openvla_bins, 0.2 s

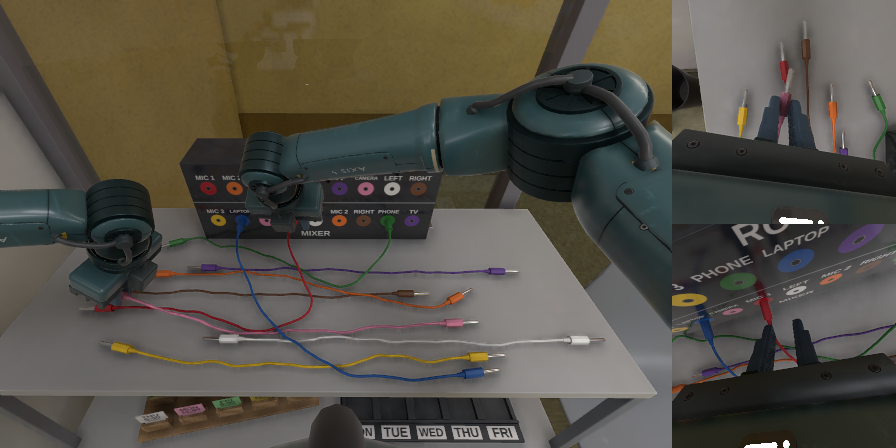R -72 -3 592, 5 34 94, 100 5 -7, 23. L -339 107 507, -46 57 68, 28 -63 72, 12. Base. Head 0 41. Camera 1283, 0 -75 -66

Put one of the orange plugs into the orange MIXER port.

151 133 114 129 144 142 52 150 115 133 128 148 146 0 128 128 128 128 128
